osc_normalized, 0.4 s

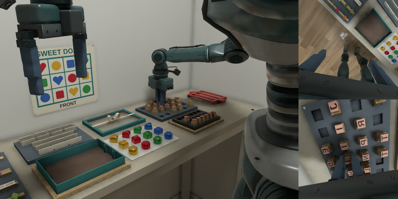R 401 -484 29, 0 0 -100, -87 49 0, 17. L 384 162 295, 0 0 -100, 0 -100 0, 110. Base. Camera 91 515 398, 32 -89 -32, -94 -34 -1

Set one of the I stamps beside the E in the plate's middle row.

[-0.020, 0.016, 0.237, 0.000, 0.000, 0.000, 1.00, 0.000, 0.000, 0.000, 0.000, 0.000, 0.000, -1.00, 0.000, 0.000, 0.000]
